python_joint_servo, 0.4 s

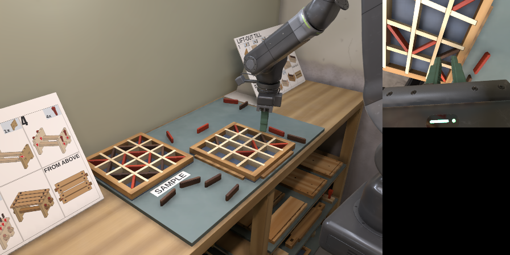R joints -2 31 100 0 48 -30, 482 -51 80, 0 1 -100, 52 -86 0, 18. Torso joints 487. Base. Camera -85 767 575, 66 -59 -46, -67 -74 -1
arm.servo_j([-0.029, 0.549, 1.745, 0.007, 0.842, -0.517])
arm.gripper.move(0.018)
torso.move(0.487)
base.move(0.000, 0.000, 0.000)

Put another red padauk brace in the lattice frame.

arm.servo_j([0.156, 0.611, 1.667, 0.002, 0.865, -0.381])
